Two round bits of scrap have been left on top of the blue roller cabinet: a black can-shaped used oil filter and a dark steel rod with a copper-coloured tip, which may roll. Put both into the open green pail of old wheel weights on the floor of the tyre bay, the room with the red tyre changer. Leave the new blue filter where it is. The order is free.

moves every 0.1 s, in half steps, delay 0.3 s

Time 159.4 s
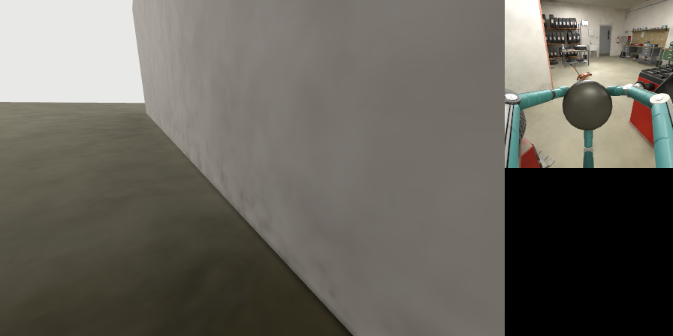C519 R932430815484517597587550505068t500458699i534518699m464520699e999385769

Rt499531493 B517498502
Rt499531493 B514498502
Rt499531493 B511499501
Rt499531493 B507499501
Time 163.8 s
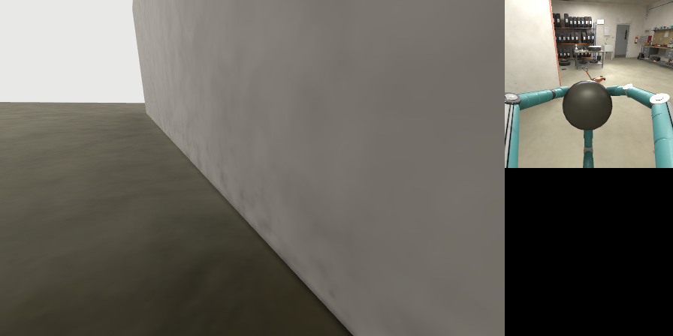C519 R905430913471517594585550517068t500458699i534518699m464520699e999385880

Rt499531493 B577490515
Rt499531493 B577490515
Rt499532493m537470485 B578490515
Rt499532493 B579491515
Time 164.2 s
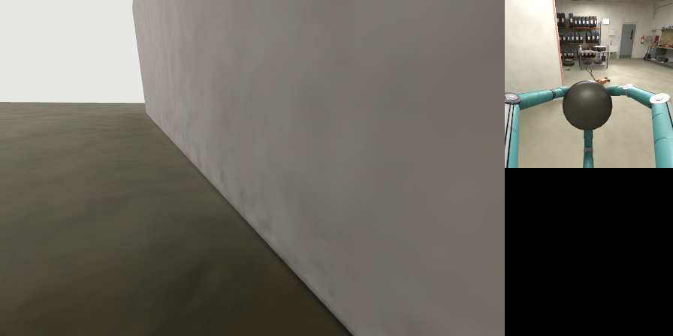C519 R892430945467517593584550521068t500458699i534518699m464520699e990385921

Rt499531493 B580490515
Rt499531493 B580490515
Rt499531493 B580490516
Rt499532493m538469485 B579490516
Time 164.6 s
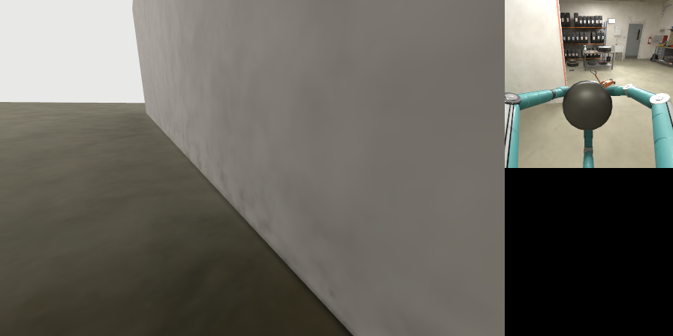C519 R881430970463517592583550524068t500458699i534518699m464520699e981385946

Rt499532493 B579490515
Rt499532493m537470485 B579490515
Rt499531493 B578491515
Rt499531493 B577491515
